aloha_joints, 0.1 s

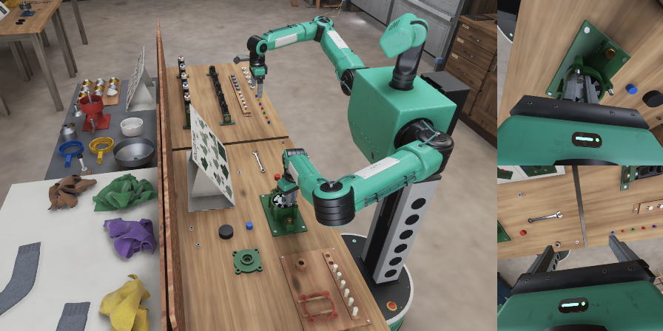R joints 1 102 4 115 103 -89 25, 436 -504 294, 0 0 -100, 0 -100 0, 110. L joints 90 23 -110 118 -100 72 28, 427 40 84, -1 0 -100, 93 37 0, 14. Torso joints 697. Base. Camera 818 1016 1083, -17 -76 -62, -98 22 1
[1.574, 0.410, -1.926, 2.065, -1.740, 1.262, 0.490, 0.13, 0.013, 1.786, 0.075, 2.000, 1.802, -1.558, 0.434, 1.00, 0.697, 0.000, 0.000, 0.000]

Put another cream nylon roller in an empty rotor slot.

[1.574, 0.409, -1.926, 2.065, -1.739, 1.262, 0.489, 0.25, 0.012, 1.786, 0.075, 2.000, 1.803, -1.558, 0.434, 1.00, 0.697, 0.000, 0.000, 0.000]
